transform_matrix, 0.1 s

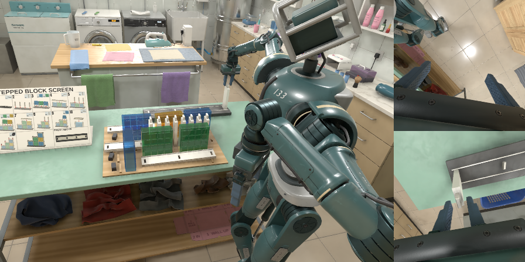R 143 -798 200, 3 -13 -99, 97 25 0, 29. L 238 302 373, 0 -1 -100, 57 82 -1, 110. Base. Camera 405 817 855, -5 -85 -53, -100 1 7
right matrix: -0.251 0.967 0.035 0.143 0.958 0.253 -0.131 -0.798 -0.136 0.001 -0.991 0.200; gripper: 0.029
left matrix: -0.824 0.567 -0.001 0.238 0.567 0.824 -0.006 0.302 -0.003 -0.006 -1.000 0.373; gripper: 0.110
base: 0.000 0.000 0.000

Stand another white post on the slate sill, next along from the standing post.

right matrix: -0.260 0.965 0.036 0.149 0.956 0.262 -0.129 -0.785 -0.134 0.001 -0.991 0.221
